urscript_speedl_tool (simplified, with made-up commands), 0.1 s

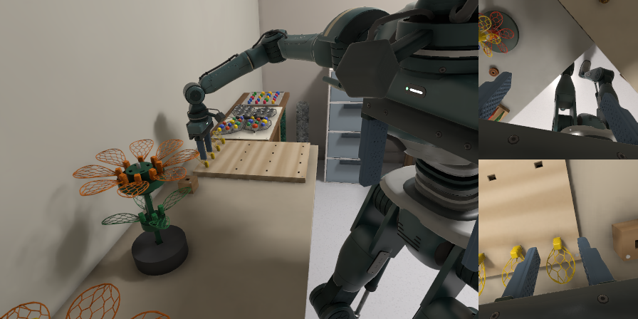R -154 456 947, 5 100 0, -25 1 -97, 48. L 141 174 220, 0 100 0, -29 0 96, 110. Base. Camera 518, -4 46 89, 100 9 0

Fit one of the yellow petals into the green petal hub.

right: speedl(in_tool([-0.004, -0.009, 0.068, 0.00, 0.00, 0.00]), a=5)
right: rq_move(212)
left: speedl(in_tool([0.000, 0.000, 0.000, 0.00, 0.00, 0.00]), a=5)
left: rq_move(0)
set_base([0.000, 0.000, 0.00])
